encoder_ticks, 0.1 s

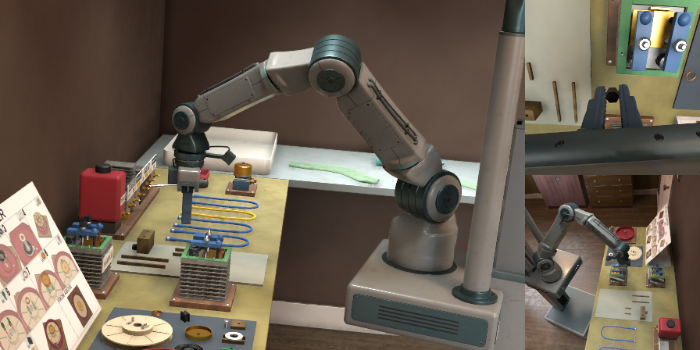R joints -53 41 -51 98 36 59 -36, 562 153 986, 0 0 -100, -41 91 0, 15. Torso joints 542. Base. Camera -163 1778 1533, 31 -92 -24, -94 -34 8
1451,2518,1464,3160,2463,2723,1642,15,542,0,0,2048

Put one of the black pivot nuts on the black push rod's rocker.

1419,2483,1467,3186,2435,2715,1569,9,542,0,0,2048
